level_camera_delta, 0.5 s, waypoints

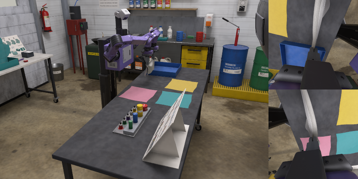R 112 602 1982, 0 100 0, 93 0 -36, 2. L 177 602 2150, 0 100 0, -93 0 36, 2. Base. Camera 817, -1 40 92, 100 2 0

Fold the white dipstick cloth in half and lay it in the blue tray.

R500500500500500500498 L500500501500500500498 B500500570
